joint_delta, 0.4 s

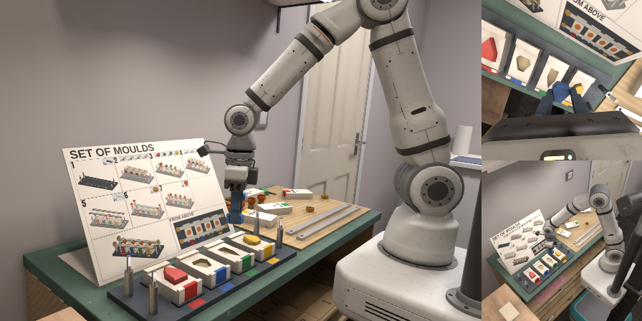R joints -34 17 124 0 40 0, 405 231 1005, 0 -1 -100, 55 -83 0, 33. Torso joints 545. Base. Camera -123 848 1286, 64 -75 -18, -75 -66 6

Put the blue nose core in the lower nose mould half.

R397597417506483679496 B500500500
